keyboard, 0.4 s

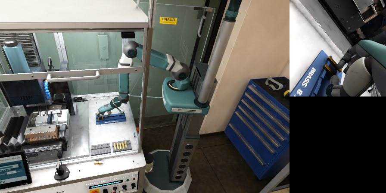R -241 974 972, -23 97 11, -95 -20 -23, 10, tips 18 29 106, 18 65 108, 6 44 74. Base. Camera 1958, 4 62 79, 100 -7 0

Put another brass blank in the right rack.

> a4 f12 s3 x8 thumb 0 6 0 index 1 -8 1
